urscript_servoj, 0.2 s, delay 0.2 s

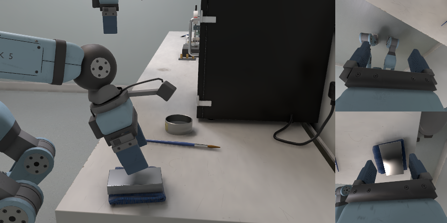R joints 18 76 -35 100 63 -56 28, 540 -588 83, 38 -3 -93, -8 -100 0, 80. L joints 79 7 -82 95 80 -98 87, 505 -79 247, 0 0 -100, 0 -100 0, 94. Torso joints 288. Camera 505 -1160 377, 15 92 -35, 99 -16 1
servoj([0.3165, 1.3245, -0.6143, 1.7511, 1.1008, -0.9857, 0.4810]) # right
rq_move(38) # right
servoj([1.3839, 0.1199, -1.4244, 1.6591, 1.3956, -1.7084, 1.5144]) # left
rq_move(0) # left
set_torso([0.288])

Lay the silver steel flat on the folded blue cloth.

servoj([0.3609, 1.3761, -0.5734, 1.8203, 1.1608, -1.0712, 0.4950]) # right
servoj([1.3842, 0.1193, -1.4243, 1.6583, 1.3958, -1.7087, 1.5142]) # left
